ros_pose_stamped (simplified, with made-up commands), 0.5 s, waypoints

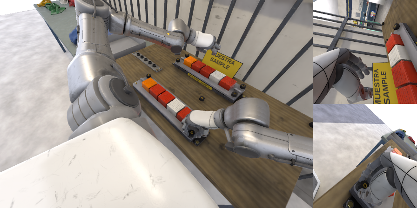R 336 186 910, 0 0 -100, -43 90 0, 17, tips 16 33 134, 25 64 135, 5 67 135, -11 46 60. L 683 475 1024, 72 13 -68, -43 86 -28, 32, tips 15 -26 134, 26 -75 135, 7 -75 135, -11 -43 71. Base. Head 58 52. Camera 95 68 1393, 32 53 -79, 85 -52 0
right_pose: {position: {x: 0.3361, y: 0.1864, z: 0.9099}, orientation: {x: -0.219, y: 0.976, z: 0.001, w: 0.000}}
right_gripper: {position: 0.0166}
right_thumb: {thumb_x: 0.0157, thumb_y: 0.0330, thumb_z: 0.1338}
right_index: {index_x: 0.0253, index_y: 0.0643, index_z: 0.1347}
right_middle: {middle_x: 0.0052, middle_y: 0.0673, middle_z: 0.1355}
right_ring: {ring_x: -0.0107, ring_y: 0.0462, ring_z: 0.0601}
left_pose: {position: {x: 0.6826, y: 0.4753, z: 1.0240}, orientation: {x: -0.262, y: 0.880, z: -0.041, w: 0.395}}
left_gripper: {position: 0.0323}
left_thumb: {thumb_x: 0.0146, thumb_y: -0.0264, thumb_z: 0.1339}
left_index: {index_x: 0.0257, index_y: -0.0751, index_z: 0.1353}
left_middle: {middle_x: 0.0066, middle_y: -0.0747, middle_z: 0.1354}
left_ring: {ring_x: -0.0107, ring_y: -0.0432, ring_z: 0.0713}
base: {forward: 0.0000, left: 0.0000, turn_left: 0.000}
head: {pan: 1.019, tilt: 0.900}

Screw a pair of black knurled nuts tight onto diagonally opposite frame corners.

right_pose: {position: {x: 0.3371, y: 0.1863, z: 0.9104}, orientation: {x: -0.214, y: 0.977, z: 0.001, w: 0.002}}
right_gripper: {position: 0.0010}
right_thumb: {thumb_x: 0.0117, thumb_y: 0.0690, thumb_z: 0.1178}
right_index: {index_x: 0.0226, index_y: 0.0477, index_z: 0.1278}
right_middle: {middle_x: 0.0054, middle_y: 0.0473, middle_z: 0.1256}
right_ring: {ring_x: -0.0107, ring_y: 0.0446, ring_z: 0.0617}
left_pose: {position: {x: 0.6459, y: 0.4157, z: 0.9640}, orientation: {x: -0.145, y: 0.971, z: 0.045, w: 0.186}}
left_gripper: {position: 0.0315}
left_thumb: {thumb_x: 0.0150, thumb_y: -0.0259, thumb_z: 0.1339}
left_index: {index_x: 0.0264, index_y: -0.0759, index_z: 0.1352}
left_middle: {middle_x: 0.0058, middle_y: -0.0753, middle_z: 0.1346}
left_ring: {ring_x: -0.0107, ring_y: -0.0440, ring_z: 0.0708}
base: {forward: 0.0001, left: 0.0000, turn_left: 0.000}
head: {pan: 1.013, tilt: 0.899}
